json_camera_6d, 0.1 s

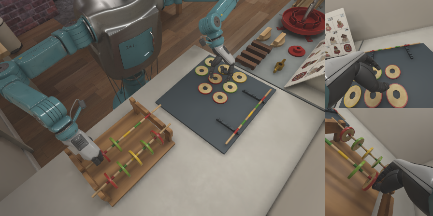R -216 169 675, 7 56 83, 71 56 -43, 0, tips 15 37 125, 16 55 126, 6 44 67. L 247 -131 864, -17 81 56, -93 -32 18, 30, tips 15 -15 124, 15 -77 125, 6 -43 74. Base. Camera 742, -7 -56 -83
{"right": {"position": [-0.216, 0.169, 0.675], "rotation": [0.704, -0.615, 0.356, 0.707, 0.558, -0.434], "gripper": 0.000, "thumb": [0.015, 0.037, 0.125], "index": [0.016, 0.055, 0.126], "middle": [0.006, 0.044, 0.067]}, "left": {"position": [0.247, -0.131, 0.864], "rotation": [-0.328, 0.494, -0.805, -0.930, -0.320, 0.183], "gripper": 0.030, "thumb": [0.015, -0.015, 0.124], "index": [0.015, -0.077, 0.125], "middle": [0.006, -0.043, 0.074]}, "base": [0.000, 0.000, 0.000]}

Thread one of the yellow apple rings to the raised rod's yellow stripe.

{"right": {"position": [-0.216, 0.168, 0.675], "rotation": [0.703, -0.615, 0.356, 0.707, 0.558, -0.434], "gripper": 0.000, "thumb": [0.016, 0.044, 0.123], "index": [0.017, 0.048, 0.124], "middle": [0.006, 0.044, 0.067]}, "left": {"position": [0.262, -0.136, 0.870], "rotation": [-0.310, 0.544, -0.779, -0.941, -0.291, 0.171], "gripper": 0.048, "thumb": [0.015, -0.002, 0.124], "index": [0.015, -0.091, 0.125], "middle": [0.006, -0.043, 0.074]}, "base": [0.000, 0.000, 0.000]}
